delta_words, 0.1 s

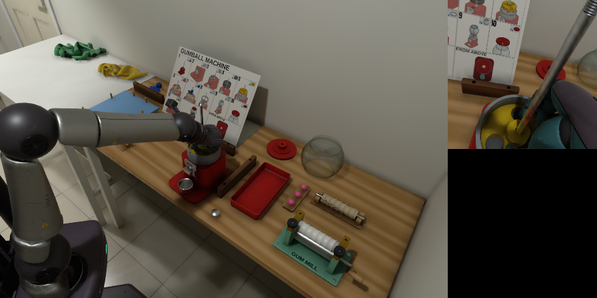R -66 675 768, -20 93 30, 82 -1 57, 25, tips 15 19 124, 15 74 126, 7 43 69, -10 41 60, -22 40 54. Base. Camera 823, 0 67 74, 100 0 0

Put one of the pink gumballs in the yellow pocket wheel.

R right 4 up 13 near 5 close 1t500500500i500500500m499500505r500499505l501499505
